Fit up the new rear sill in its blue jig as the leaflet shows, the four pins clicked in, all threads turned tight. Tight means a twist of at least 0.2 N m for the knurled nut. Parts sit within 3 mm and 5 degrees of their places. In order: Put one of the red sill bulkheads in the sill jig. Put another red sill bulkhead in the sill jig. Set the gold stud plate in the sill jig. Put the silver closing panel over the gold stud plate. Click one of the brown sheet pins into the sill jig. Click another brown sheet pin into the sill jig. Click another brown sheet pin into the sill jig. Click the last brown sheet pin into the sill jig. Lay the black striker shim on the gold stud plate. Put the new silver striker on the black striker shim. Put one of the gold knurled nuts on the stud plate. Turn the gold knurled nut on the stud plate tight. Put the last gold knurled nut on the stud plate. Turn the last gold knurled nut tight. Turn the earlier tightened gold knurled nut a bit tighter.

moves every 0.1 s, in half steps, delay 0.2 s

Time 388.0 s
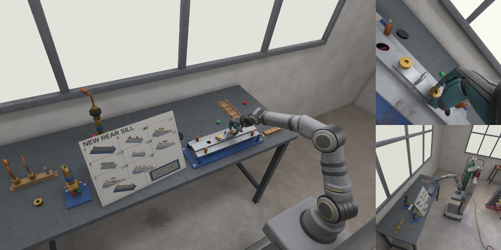C542 R577716475500600500454500589015t514520605i512560605m506536559e638644395

Rt500501500
Rt499500500m500500501
Rt499499500m500500502
hold
R502496501m499500502
R500488500
R500476500
R500468500
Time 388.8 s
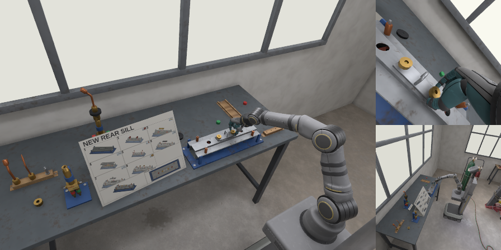C542 R577716475500600500454500589017t513518605i512561605m505536562e638644395

R502468501
R502478501
hold
R500496500
